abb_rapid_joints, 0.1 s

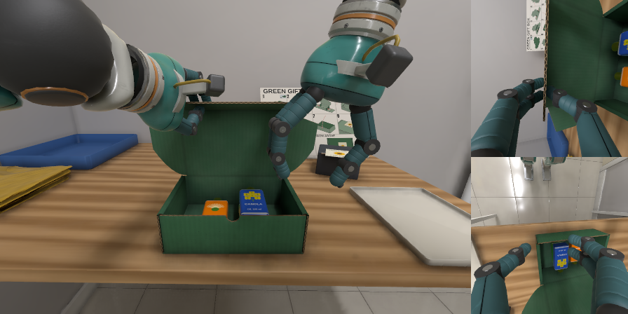R joints 81 53 -58 104 93 -87 -24, 447 -96 163, 0 22 -98, -2 98 22, 58, tips 0 -38 145, 12 37 146, -12 37 146. L joints 64 48 -60 122 1 -70 80, 570 63 227, 94 -24 -25, -26 1 -97, 0, tips 0 1 143, 12 -14 149, -12 -14 148. Torso joints 481. Base. Head 0 18. Camera 201 0 260, 95 0 -31, 0 -100 0
T_ROB_R: MoveAbsJ [81.1,53.0,-58.5,104.1,92.8,-86.5,-23.7], vmax, fine, tool0;
T_ROB_R: g_MoveTo 57.7;
T_ROB_R: Set_thumb [0.0,-38.0,145.3];
T_ROB_R: Set_index [11.5,37.0,146.4];
T_ROB_R: Set_middle [-11.5,36.7,146.4];
T_ROB_L: MoveAbsJ [64.3,48.1,-59.6,121.8,0.6,-70.2,80.1], vmax, fine, tool0;
T_ROB_L: g_MoveTo 0.0;
T_ROB_L: Set_thumb [0.0,1.2,142.6];
T_ROB_L: Set_index [11.5,-14.1,149.0];
T_ROB_L: Set_middle [-11.5,-13.9,148.1];
Set_torso [480.9];
Set_base [0.0,0.0,0.0];
Set_head [-0.1,18.1];

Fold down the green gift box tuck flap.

T_ROB_R: MoveAbsJ [80.7,53.1,-58.1,103.0,93.7,-86.3,-23.2], vmax, fine, tool0;
T_ROB_R: g_MoveTo 54.3;
T_ROB_R: Set_thumb [0.0,-34.6,145.3];
T_ROB_R: Set_index [11.5,33.6,146.4];
T_ROB_R: Set_middle [-11.5,33.2,146.4];
T_ROB_L: MoveAbsJ [64.3,48.0,-59.6,121.8,0.6,-70.3,80.1], vmax, fine, tool0;
T_ROB_L: Set_thumb [0.0,-7.4,137.9];
T_ROB_L: Set_index [11.5,-3.7,145.3];
T_ROB_L: Set_middle [-11.5,-4.0,144.2];
